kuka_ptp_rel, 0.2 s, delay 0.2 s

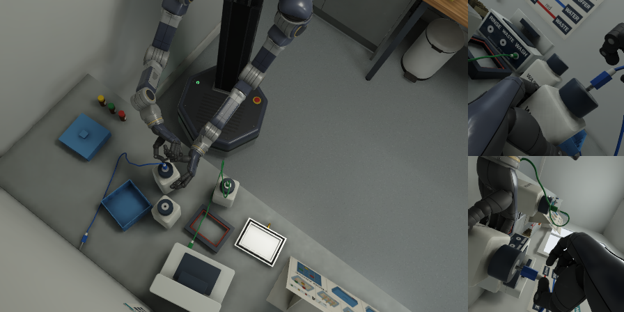R joints 14 41 -23 78 59 -55 -116, 687 -73 216, 92 12 -38, -13 99 0, 10, tips 18 29 106, 18 65 108, 6 44 74, -10 40 66, -22 39 59. L joints -35 30 20 50 5 10 68, 687 -68 91, 59 -80 -10, -81 -59 -6, 94, tips 15 10 123, 21 -102 126, 3 -95 125, -12 -95 122, -28 -96 106. Torso joints 579. Base. Camera 1124 158 1652, -35 0 -94, -27 96 10

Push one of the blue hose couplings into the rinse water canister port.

R: PTP_REL {A1 0.06, A2 -0.04, A3 0.07, A4 -0.14, A5 0.53, A6 0.02, A7 -0.60}
R: GRIP(10.6)
L: GRIP(76.4)
